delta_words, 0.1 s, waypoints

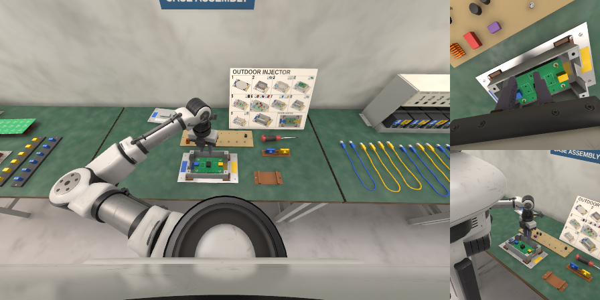R -85 552 388, 1 100 0, 97 -1 -24, 30. Base. Head 0 55. Camera 630, 0 82 57, 100 0 0

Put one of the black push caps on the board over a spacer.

R left 14 down 11 away 76 cw 19 tipleft 1 close 9 B500500500 E496497
